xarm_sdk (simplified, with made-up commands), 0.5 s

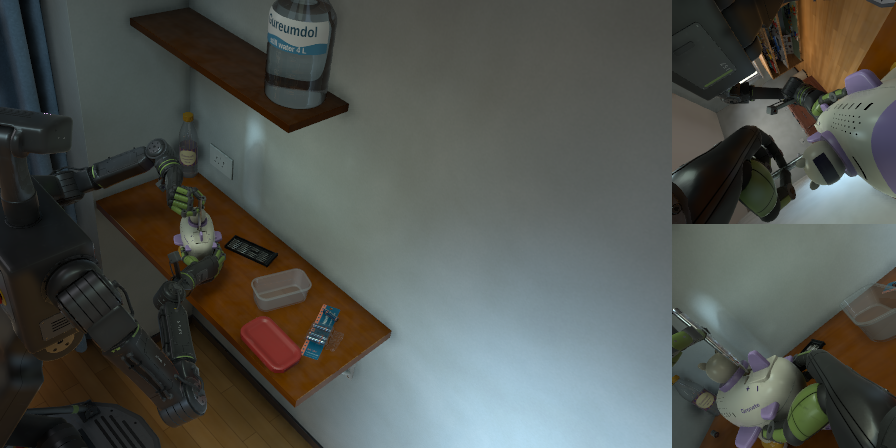R 463 20 81, 44 88 -20, 89 -45 -1, 73, tips 16 3 125, 21 92 126, 4 90 125, -12 85 121, -28 104 102. L 472 19 221, 44 -87 -19, 90 44 7, 0, tips 19 -36 107, 19 -54 106, 6 -46 62, -10 -44 55, -22 -42 50. Base. Camera -292 -1062 1271, 61 49 -62, 71 -70 14
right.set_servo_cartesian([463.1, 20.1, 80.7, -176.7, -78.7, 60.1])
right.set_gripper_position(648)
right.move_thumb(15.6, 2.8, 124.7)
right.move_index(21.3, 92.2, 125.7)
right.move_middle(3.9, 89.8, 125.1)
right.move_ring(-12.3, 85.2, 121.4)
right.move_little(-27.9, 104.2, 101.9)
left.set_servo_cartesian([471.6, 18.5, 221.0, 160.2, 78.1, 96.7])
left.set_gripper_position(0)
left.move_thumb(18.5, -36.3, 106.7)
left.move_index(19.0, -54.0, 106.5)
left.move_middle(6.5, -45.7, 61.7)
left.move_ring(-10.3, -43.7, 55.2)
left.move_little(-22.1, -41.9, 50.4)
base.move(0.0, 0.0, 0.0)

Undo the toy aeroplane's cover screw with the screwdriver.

right.set_servo_cartesian([463.0, 20.3, 81.0, -177.5, -78.7, 60.9])
right.set_gripper_position(517)
right.move_thumb(19.3, 56.7, 111.7)
right.move_index(20.2, 54.7, 121.6)
right.move_middle(5.3, 70.1, 121.4)
right.move_ring(-12.3, 85.0, 121.4)
right.move_little(-28.1, 104.8, 101.3)
left.set_servo_cartesian([472.4, 18.7, 215.1, 163.4, 78.3, 99.9])
left.set_gripper_position(4)
left.move_thumb(21.3, -60.6, 92.4)
left.move_index(25.0, -31.2, 84.6)
left.move_middle(6.5, -44.7, 62.7)
left.move_ring(-10.4, -43.8, 55.1)
left.move_little(-22.5, -42.7, 50.4)
